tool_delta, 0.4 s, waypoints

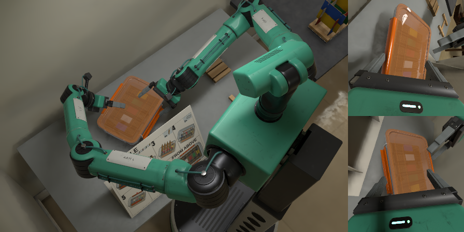R -43 1606 781, -67 71 -21, -72 -55 42, 110. L -205 1617 784, 67 71 20, 72 -56 -40, 110. Base. Camera 1749, 3 91 41, 100 -3 0

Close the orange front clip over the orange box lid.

R484472529501501499500 L510527445 B500500500
